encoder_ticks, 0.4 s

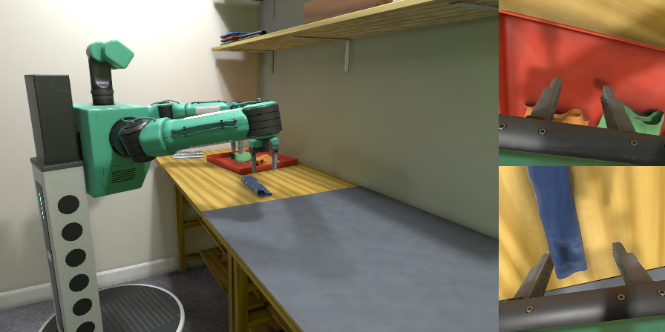R joints 112 58 -110 110 -82 84 -20, 550 -317 92, 3 -1 -100, 94 -35 4, 77. L joints 93 14 -88 69 91 -94 50, 697 37 93, 1 0 -100, 9 100 0, 51. Torso joints 493. Base. Camera -382 -1289 443, 64 73 -25, 75 -66 0
3319,2711,799,3300,1116,3007,1818,77,3110,2209,1051,2832,3087,980,2614,51,493,0,0,2048

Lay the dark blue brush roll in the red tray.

3325,2817,789,3355,1107,3033,1786,77,3113,2181,1052,2850,3094,980,2462,51,491,0,0,2048
